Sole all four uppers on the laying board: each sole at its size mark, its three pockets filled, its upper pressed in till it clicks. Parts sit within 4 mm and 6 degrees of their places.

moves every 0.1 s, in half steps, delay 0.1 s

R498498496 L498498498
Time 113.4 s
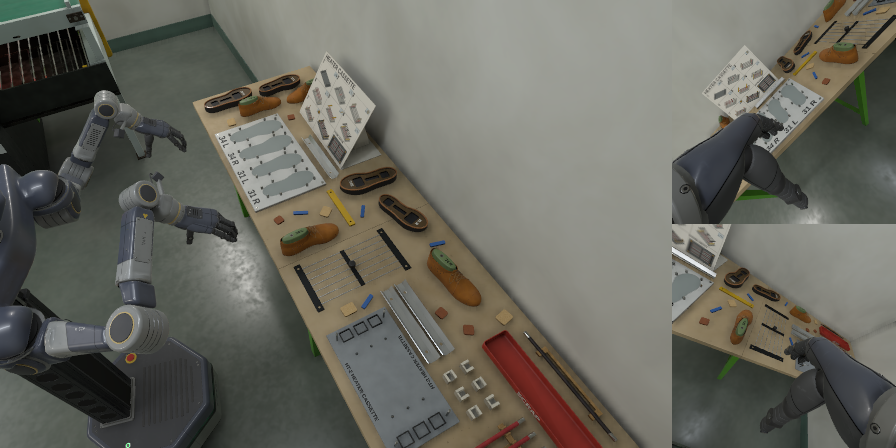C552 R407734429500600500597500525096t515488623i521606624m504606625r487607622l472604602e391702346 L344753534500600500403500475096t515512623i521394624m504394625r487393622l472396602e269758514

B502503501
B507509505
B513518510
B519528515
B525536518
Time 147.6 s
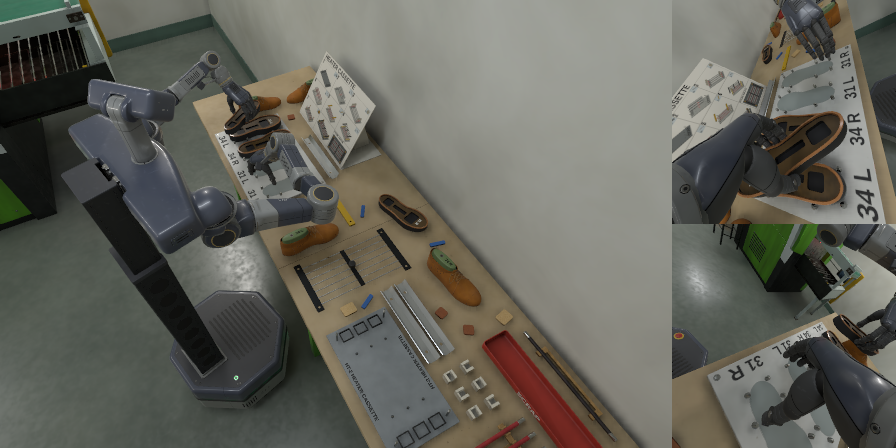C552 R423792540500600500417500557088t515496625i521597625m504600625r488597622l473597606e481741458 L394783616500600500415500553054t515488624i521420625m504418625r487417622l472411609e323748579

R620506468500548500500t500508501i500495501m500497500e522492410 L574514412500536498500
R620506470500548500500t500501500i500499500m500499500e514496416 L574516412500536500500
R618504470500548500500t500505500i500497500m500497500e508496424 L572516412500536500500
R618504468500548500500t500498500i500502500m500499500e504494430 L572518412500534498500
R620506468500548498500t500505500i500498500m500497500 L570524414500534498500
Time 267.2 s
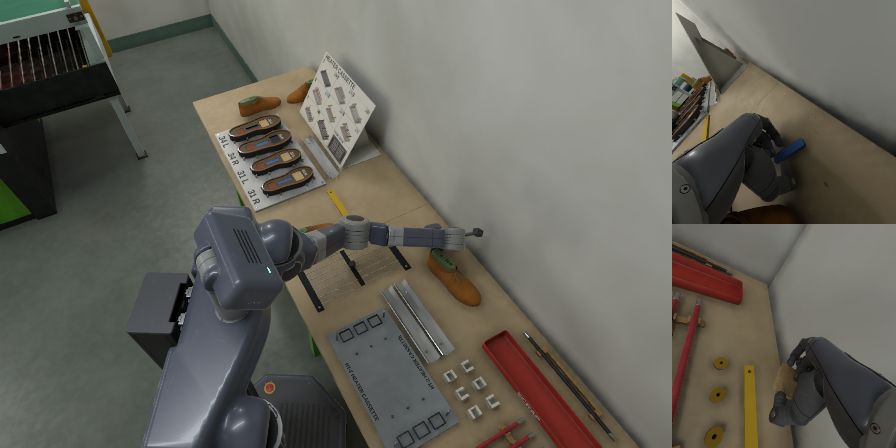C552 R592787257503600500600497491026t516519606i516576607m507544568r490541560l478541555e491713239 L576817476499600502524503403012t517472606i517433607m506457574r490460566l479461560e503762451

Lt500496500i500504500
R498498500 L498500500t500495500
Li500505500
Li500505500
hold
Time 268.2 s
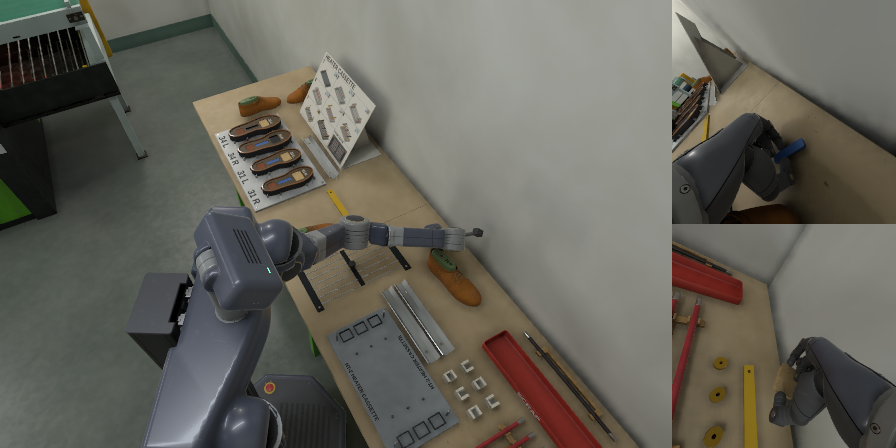C552 R592787257503600500600497491026t516519606i516576607m507544568r490541560l478541555e491713239 L576817476499600502524502403004t517467606i518440608m506457574r490460565l478461559e503762451

Lm500500497r500500497
Lm500500497r500499498l500499498
Lr500499498
L498500500l500499499
Li500502499
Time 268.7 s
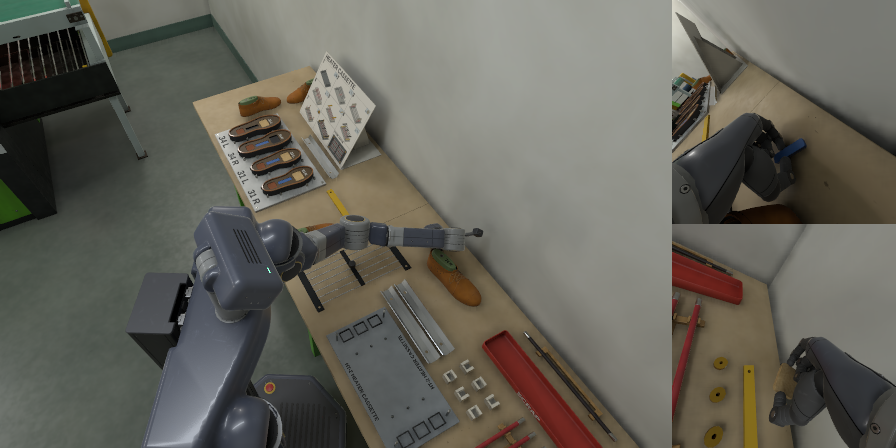C552 R592787257503600500600497491026t516519606i516576607m507544568r490541560l478541555e491713239 L576817476499600502524502403003t518467606i519441608m506457569r490459561l478460556e503762451

hold
L498502502
hold
hold
L498488502
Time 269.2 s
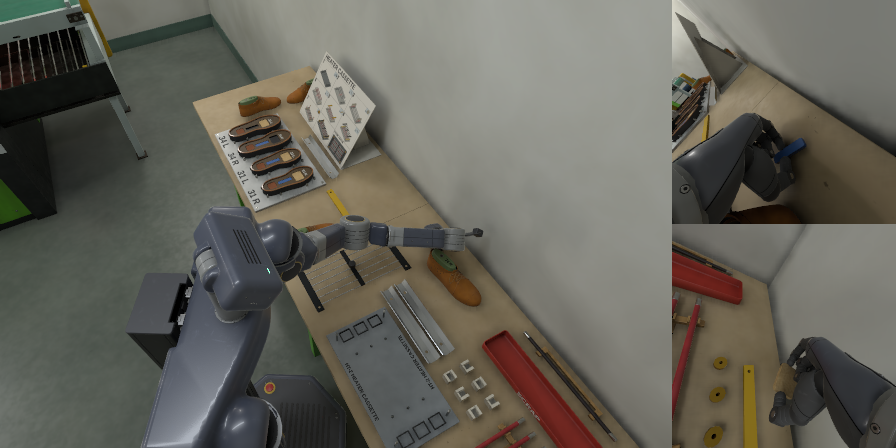C552 R592787257503600500600497491026t516519606i516576607m507544568r490541560l478541555e491713239 L576817476500600503524503403002t518466606i519441607m506457569r490459561l478460555e503762451

L496472502500502500500
L488454504500508498500
L476442506500518498500
L458430514500536500500e438494556
L444420520500550500500
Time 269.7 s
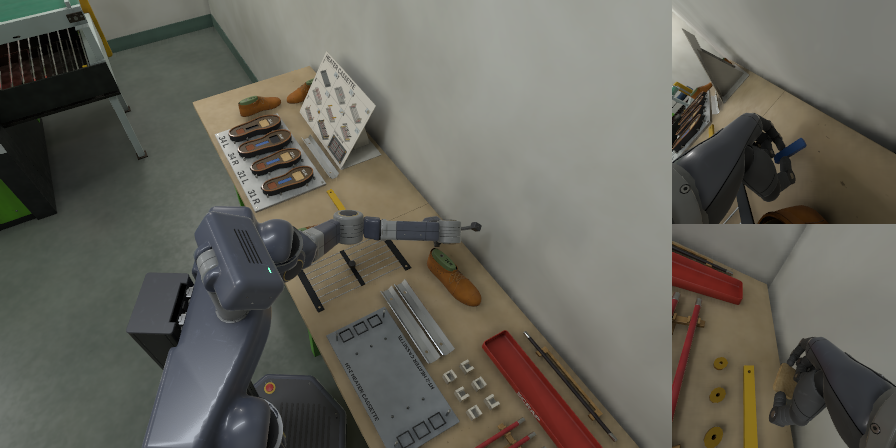C552 R592787257503600500600497492026t516519606i516576607m507544568r490541560l478541555e491713239 L573807477501600502513502401003t518466606i519441608m506457569r490459561l478460555e499761456

L434416522500556500500
L432418520500558502500
L436420520500558502500e404480544
L442424518500556500500e412478534
L452440514500544500500e428484522
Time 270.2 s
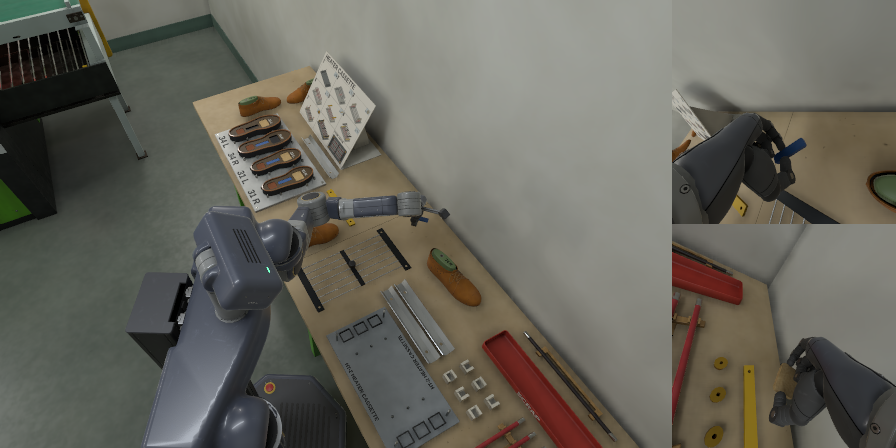C552 R592787257503600500600497491026t516519606i516576607m507544568r490541560l478541555e491713239 L556785483501600503461503408003t518466606i519441608m506457569r490459561l478460555e473758471

L464458510500532500500e452488512
L482476506500516500500
L494492502
L498500500500500500500
hold
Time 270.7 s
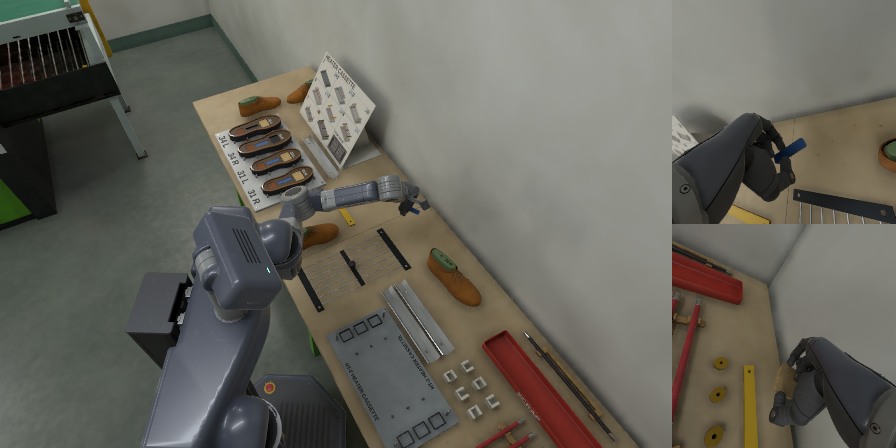C552 R592787257503600500600497491026t516519606i516576607m507544568r490541560l478541555e492713239 L550777485502600502444503417003t518466606i519441608m506457569r490459561l478460555e461756475

hold
Re500518496 L498498498
Re496530492
Re496534492
hold
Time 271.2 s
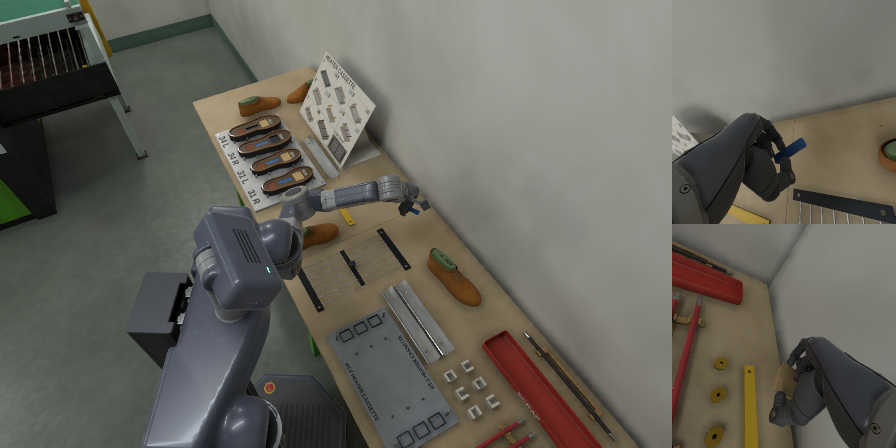C552 R592787258503600500600497492026t516519606i516576607m507544568r490541560l478541555e491716238 L550777485502600502444503417003t518466606i519441608m506457569r490459561l478460555e461756475

hold
hold
hold
B497503500
B490511500
B482520500
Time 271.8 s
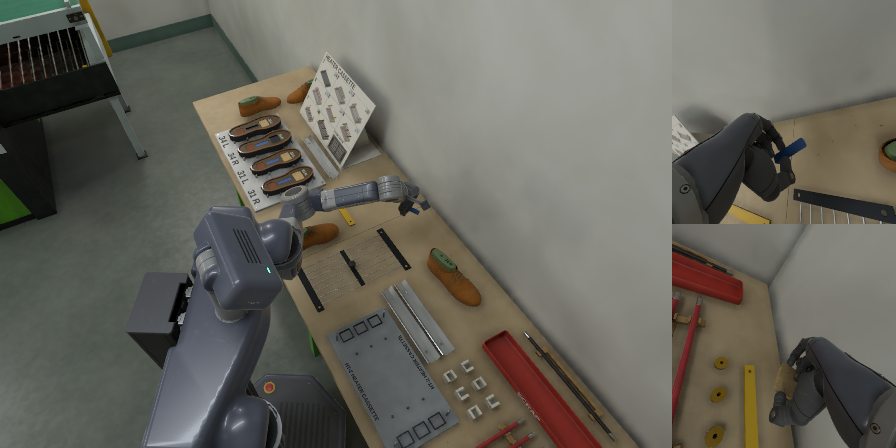C552 R591788258503600500600497491026t516519606i516576607m507544568r490541560l478541555e490719238 L549777485502600503444503417003t518466606i519441608m506457569r490459561l478460555e460756475

B474529499
B467536499
B462541499
B459545500
B457547499
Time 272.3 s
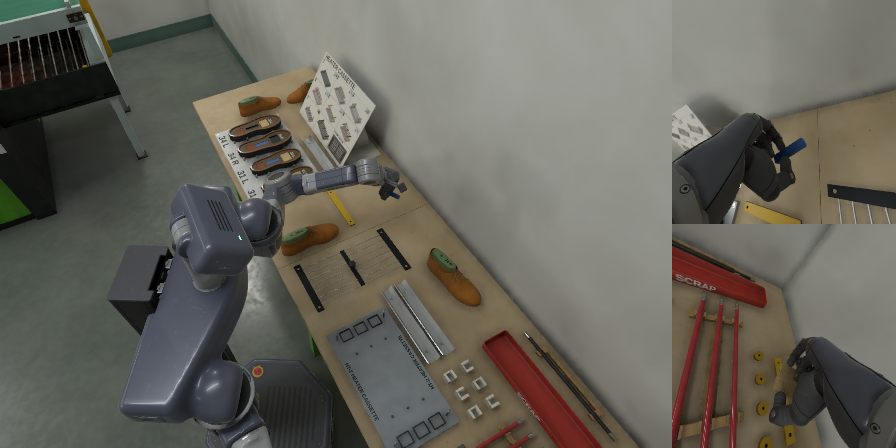C552 R574787277503600500600497491026t516519606i516576607m507544568r490541560l478541555e475718254 L533777505502600502444503417003t518466606i519441608m506457569r490459561l478460555e446756492

B457547499
B458545499
B461542500
Lt499499500i500503499 B466537500
B472531499
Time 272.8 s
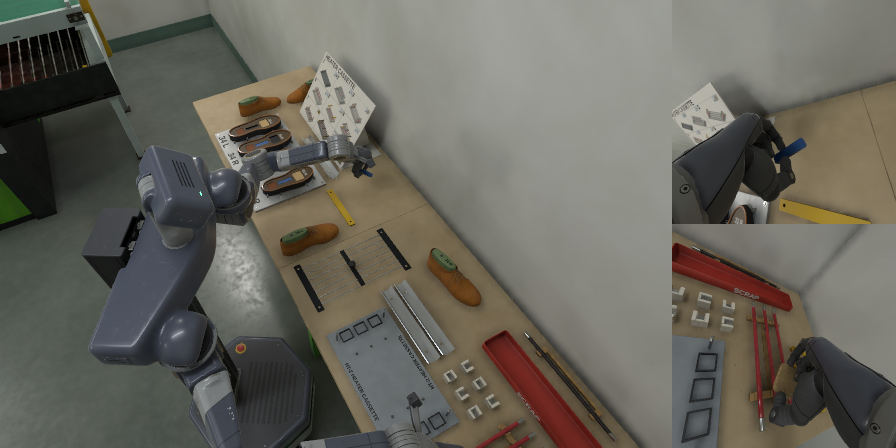C552 R553787303503600500600497491026t516519606i516576607m507544568r490541560l478541555e453719280 L511777531502600502444503417003t518466606i518441608m506457569r490459561l478460555e425756518

B479523499
B487515500
B495506500
B498503500
L500498496 B497506500
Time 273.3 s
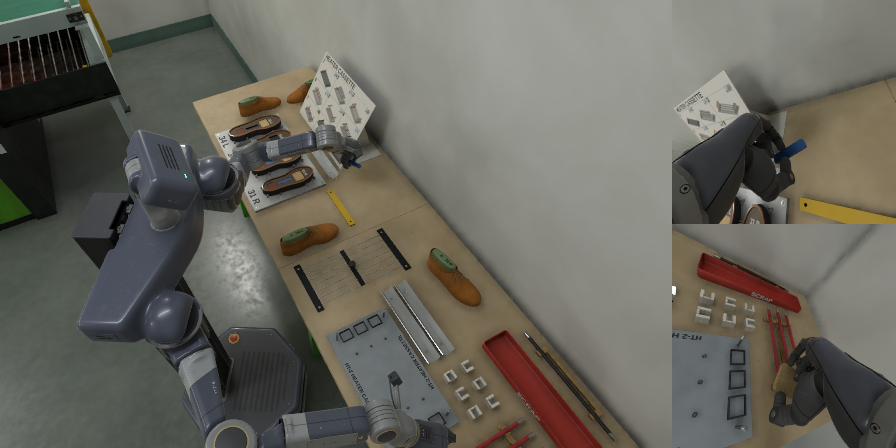C552 R545787312503600500600497491026t516519606i516576607m507544568r490541560l478541555e444719292 L504777540502600502443503418003t517467606i518441608m506457568r490459561l478460555e416756529

B495512500
B492517499
B489522499
B487527500
B485531500
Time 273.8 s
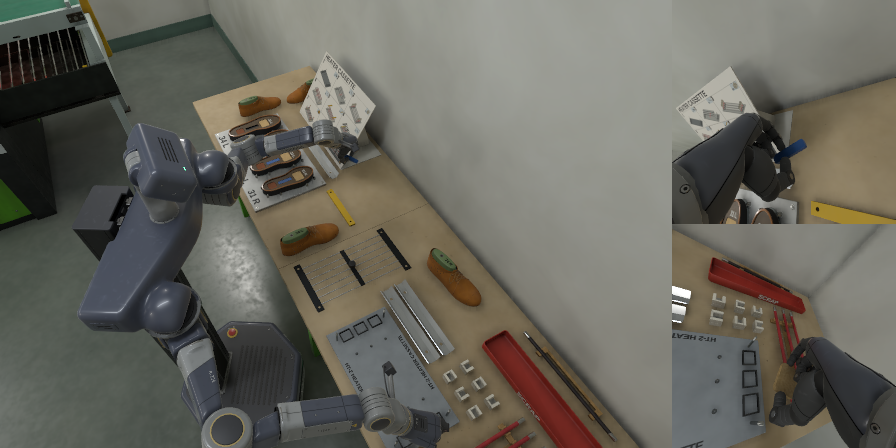C552 R541787320503600500600497491026t516519606i516576607m507544568r490541560l478541555e440719299 L501777548502600503443503418003t517467606i518441608m506457568r490459561l478460555e413756536

B483535499
B482539499
B480542499
B478546499
B476550499
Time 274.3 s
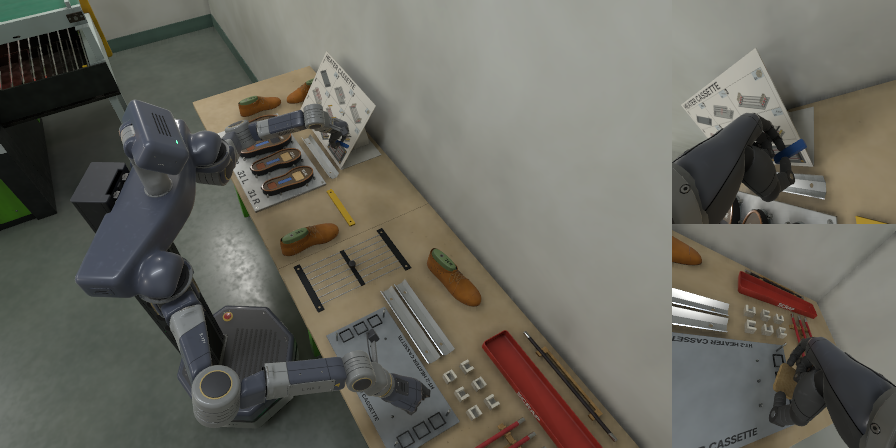C552 R532787340503600500600497490026t516519606i516576607m507544568r490541560l478541555e432719319 L493777569502600503443503418003t517467606i518441608m506457568r490459561l478460555e404756557

B475553499
B473556499
B472558499
B471560499
B471562498
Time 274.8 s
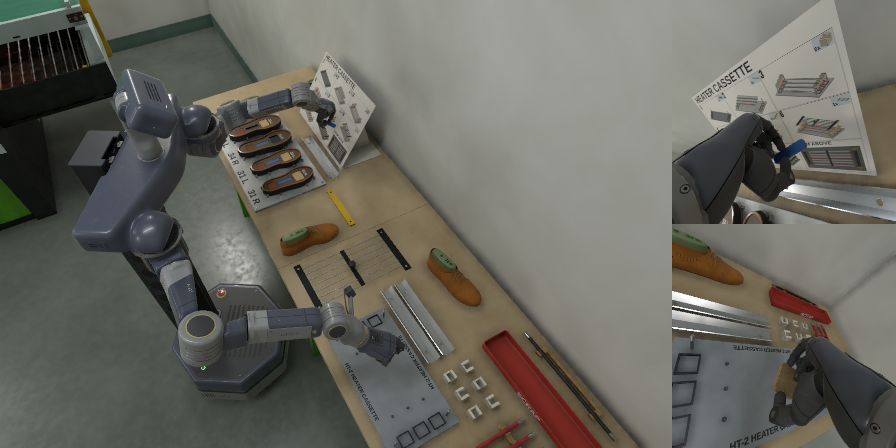C552 R519787371503600500599497490026t516519606i516576607m507544568r490541560l478541555e418719349 L480777599502600502443503418003t517467606i518441608m506457568r490459561l478460555e392756587

B470564498
B469566499
B468566499
B468566498
B468567498
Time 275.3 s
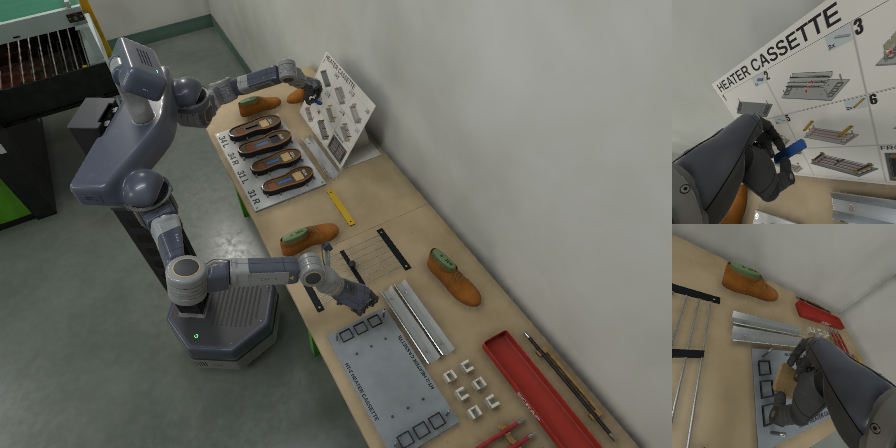C552 R503787407503600500599497489026t516519606i516576607m507544568r490541560l478541555e403719385 L466777635502600502442503418003t517467606i518441608m506457568r490459561l478460555e378756623

B469567499
B469566499
B469564499
B470563498
B471562498
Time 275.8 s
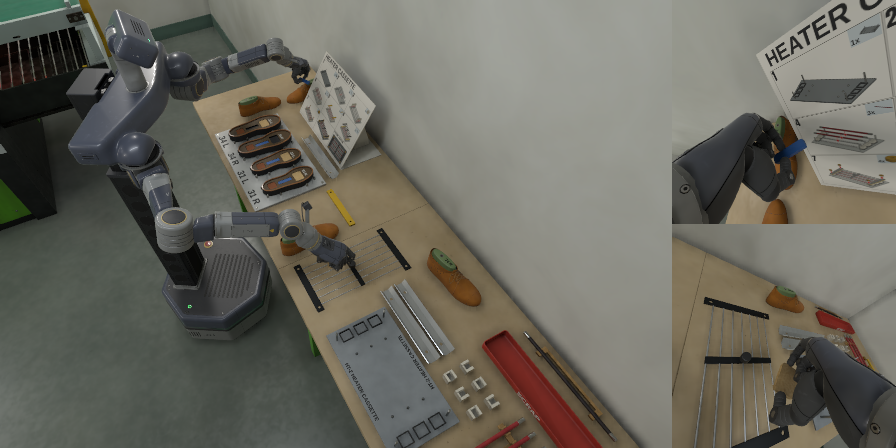C552 R488787443503600500599497489026t516519606i516576607m507544568r490541560l478541555e388719422 L452778672502600502442503419003t517467606i518441608m506457568r490459561l478460555e364756660

B472560499
B473557499
B474554499
B475551499
B477548499
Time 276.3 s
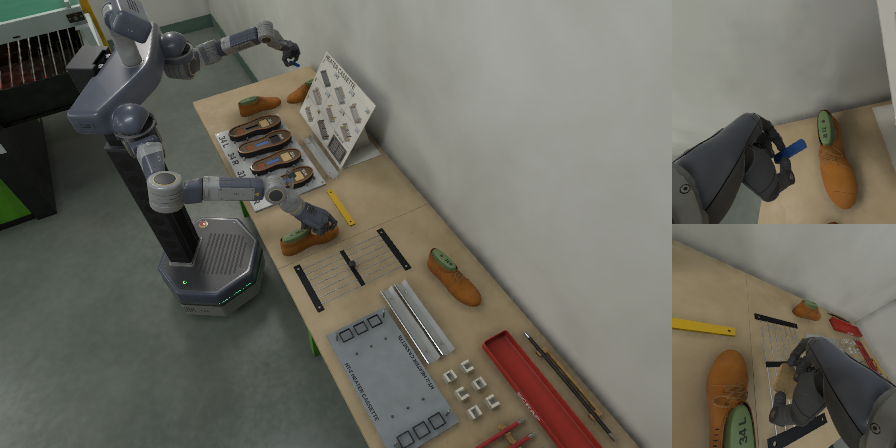C552 R475787475503600500599497488026t516519606i516576607m507544568r490541560l478541555e374719455 L440778704502600502441503419003t517467606i518441608m506457568r490459561l478460555e352756693

B478545499
B480542499
B482537499
B485533499
B487528500
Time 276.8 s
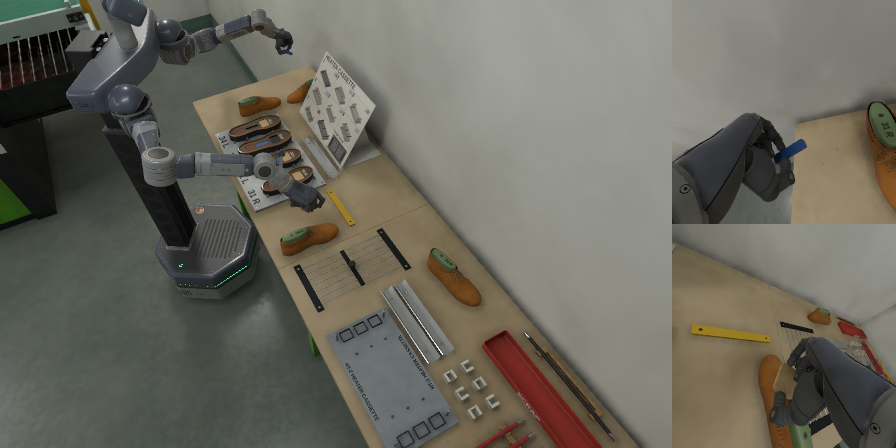C552 R465787498503600499599497488026t516519606i516576607m507544568r490541560l478541555e364719480 L431778727502600502441503419003t517467606i518441608m506457568r490459561l478460555e342756718

B489524500
B490519499
B493515499
B495510500
B498505500
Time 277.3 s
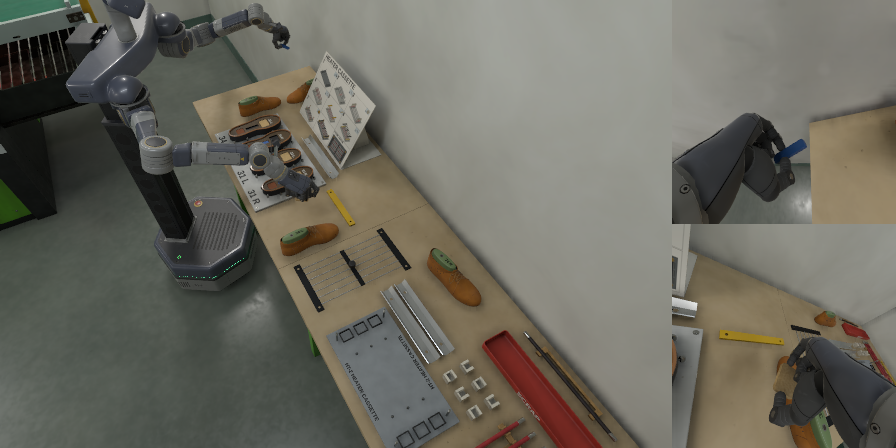C552 R460787509503600500599497488026t516519606i516576607m507544568r490541560l478541555e358719492 L426777738502600502441503419003t517467606i518441608m506457568r490459561l478460555e338756730

hold
hold
hold
hold
hold
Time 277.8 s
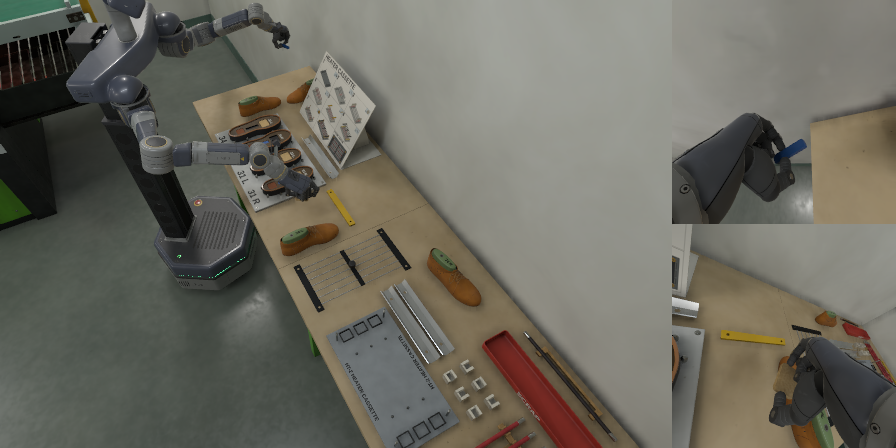C552 R460787510503600500599497488026t516519606i516576607m507544568r490541560l478541555e358719493 L427777739502600502441503419003t517467606i518441608m506457568r490459561l478460555e337756732

hold
Rt501502499
hold
hold
R496500504500498500500
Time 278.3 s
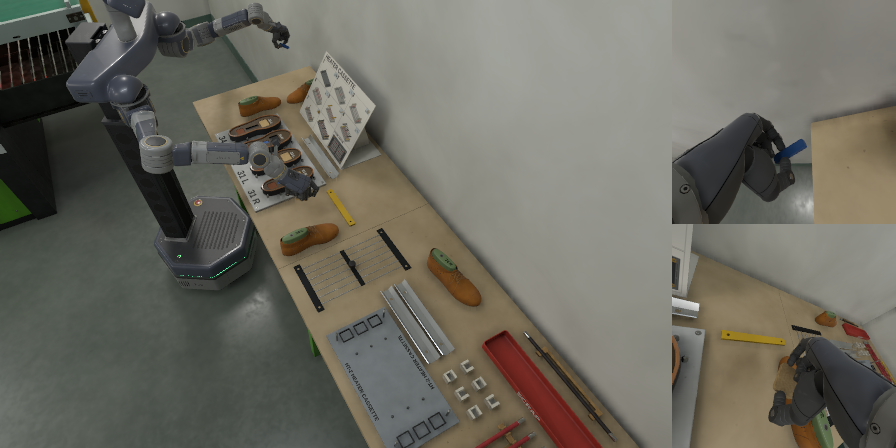C552 R460787510503600500599497488026t517519606i516576607m507544568r490541560l478541555e358719493 L426777739502600502441503419003t517467606i518441608m506457568r490459561l478460555e337756732

R488502524500484500500
R480504548500470500500
R470506572500454500500
R464510590500442502500e492530494
R462512598500438502500e502532500
